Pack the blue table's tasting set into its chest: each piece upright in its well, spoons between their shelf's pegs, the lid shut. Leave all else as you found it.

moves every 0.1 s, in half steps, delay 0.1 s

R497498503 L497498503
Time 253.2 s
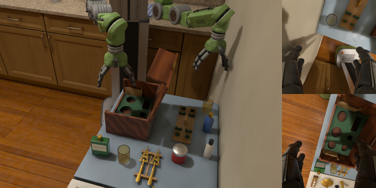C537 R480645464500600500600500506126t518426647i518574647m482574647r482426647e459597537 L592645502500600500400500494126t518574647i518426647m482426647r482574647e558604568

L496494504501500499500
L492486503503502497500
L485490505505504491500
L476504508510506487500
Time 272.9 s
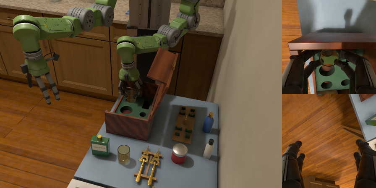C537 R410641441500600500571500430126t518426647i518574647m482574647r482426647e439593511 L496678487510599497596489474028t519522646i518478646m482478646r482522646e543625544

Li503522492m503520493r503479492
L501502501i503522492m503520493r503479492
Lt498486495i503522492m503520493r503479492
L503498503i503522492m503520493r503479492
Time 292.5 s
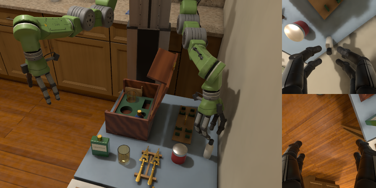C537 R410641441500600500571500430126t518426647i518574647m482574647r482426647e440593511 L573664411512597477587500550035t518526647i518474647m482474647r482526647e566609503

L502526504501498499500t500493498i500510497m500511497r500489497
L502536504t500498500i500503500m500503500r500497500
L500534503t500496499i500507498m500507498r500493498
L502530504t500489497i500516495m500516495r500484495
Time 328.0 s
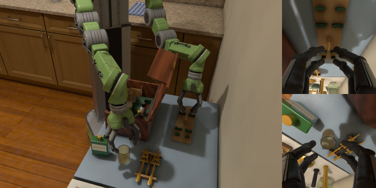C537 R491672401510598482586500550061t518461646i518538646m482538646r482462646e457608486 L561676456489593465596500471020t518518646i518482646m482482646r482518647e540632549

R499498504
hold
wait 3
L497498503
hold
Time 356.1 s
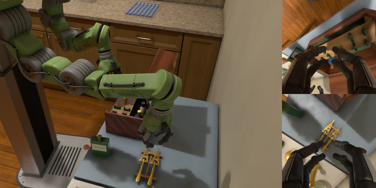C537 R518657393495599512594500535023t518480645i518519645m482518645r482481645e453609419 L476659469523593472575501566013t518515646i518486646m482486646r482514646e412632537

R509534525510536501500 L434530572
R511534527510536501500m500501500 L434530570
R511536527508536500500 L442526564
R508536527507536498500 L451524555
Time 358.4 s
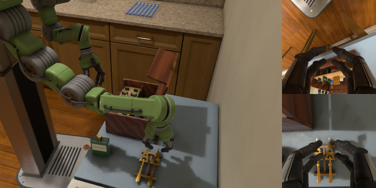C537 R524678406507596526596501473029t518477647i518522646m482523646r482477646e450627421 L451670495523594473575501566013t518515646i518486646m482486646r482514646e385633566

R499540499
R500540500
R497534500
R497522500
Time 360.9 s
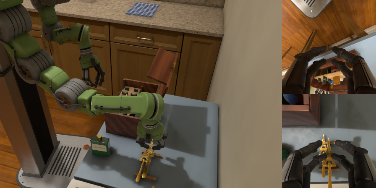C537 R516672405511596526597495477030t518477647i518523646m482513644r482487644e442631422 L451670495523594473576501566013t518515646i518486646m482486646r482514646e385633566

R443440526499492499500
R449448548
R457464575499498501500
R466472594 Le504516496
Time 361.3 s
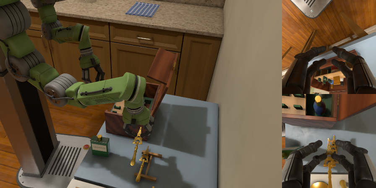C537 R504660410512596525598492482030t518477647i518523646m482513644r482487644e433628427 L451670495523594473575501566013t518515646i518486646m482486646r482514646e385631566

R474484605499500504500
R482492609500502506500
R486498611500504506500
R489502611500504506500
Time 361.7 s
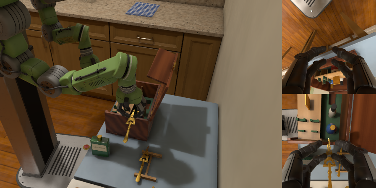C537 R498655431511597523598493481030t518477647i518523646m482513644r482487644e424627438 L451670496523594473576501566013t518515646i518486646m482486646r482514646e385633566

R489504611500504506500
R489504611502504504500
R487504606503504503500
R486504599503504503500
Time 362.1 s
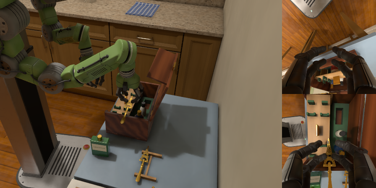C537 R495656455509597522598496478030t518477647i518523646m482513644r482487644e421630446 L451670496523594473575501566013t518515646i518486646m482486646r482514646e385633565

R485504585503504503500
R485504571503502503500
R480506556506502503500
R478510540507502501500
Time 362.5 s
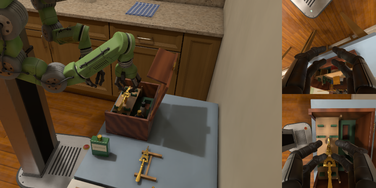C537 R492658474507597523597499475030t518477647i518523646m482513644r482487644e420633452 L451670496523594473575501566013t518515646i518486646m482486646r482514646e385633565

R478520526506500500500
R482530516506500500500
R490528507
R496520502
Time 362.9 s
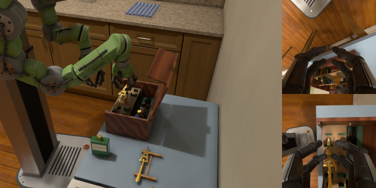C537 R488662481507596527597500475030t518477647i518523646m482513644r482487644e417638453 L451670496523594473576501566013t518515646i518486646m482486646r482514646e385633565

R499510501
hold
R497500500
hold
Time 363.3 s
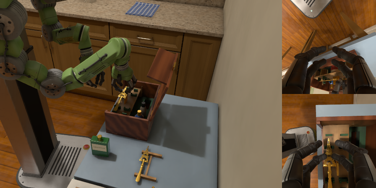C537 R488665481507596527597500474030t518477647i518523646m482513644r482487644e416641452 L451670496523594473575501566013t518515646i518486646m482486646r482514646e385633565

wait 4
R499500499
hold
hold
hold
R500500500
R501502501501502499500
R501504501501504499500
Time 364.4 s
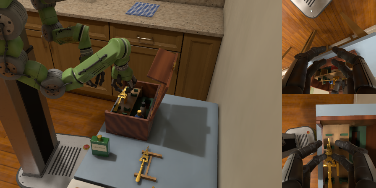C537 R488665481507596527597500474030t518477647i518523646m482513644r482487644e416641452 L451670496523594473575501566013t518515646i518486646m482486646r482514646e385633565

R500504500
R497506500
R497506500
R497508500
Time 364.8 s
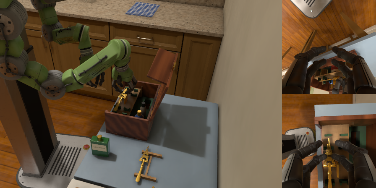C537 R488667481508596528596500473030t518477647i518523646m482513644r482487644e416642452 L451670496523594473575501566013t518515646i518486646m482486646r482514646e385633565

R499508499500500497500
R499506499
hold
hold
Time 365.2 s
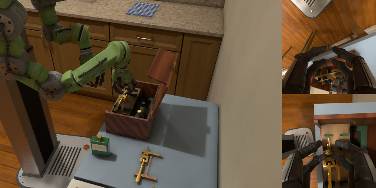C537 R488668481509596528596499473030t518477647i518523646m482513644r482487644e415644452 L451670496523594473575501566013t518515646i518486646m482486646r482514646e385633565

R499500501
hold
R499500504
R499498501504500498500
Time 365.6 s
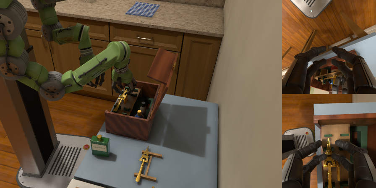C537 R488669481509596528596499473030t518477647i518523646m482513644r482487644e415644452 L451670496523594473575501566013t518515646i518486646m482486646r482514646e385633565

R497498500508500497500
R499498499507500498500
hold
hold
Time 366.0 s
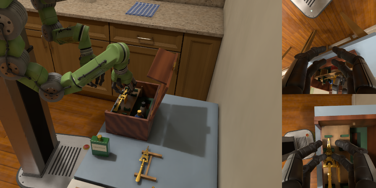C537 R488668482510594531596499473030t518477647i518523646m482513644r482487644e415645452 L451670496523594473576501566013t518515646i518486646m482486646r482514646e385633565

hold
Rm500493497r500507497
R497498500m500499500r500501500
Rt500499500i500501500m500501500r500499500
R497496500t500498500i500502500m500502500r500498500
R499486499t500497500i500503500m500503500r500497500
R500474497t500498500m500508501r500492501
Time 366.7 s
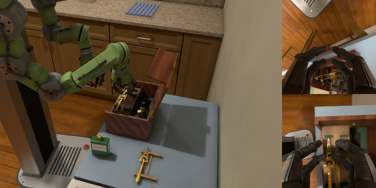C537 R488668482509594531596499473032t518476647i518524647m482514644r482486644e415645452 L451670496523594473575501566013t518515646i518486646m482486646r482514646e385633565

R501458490500498500500i500501500m500509502r500491502
R504448479499498501500m500508502r500492502
R512450461497496500500m500505502r500495502
R517462444494494500500m500503501r500497501
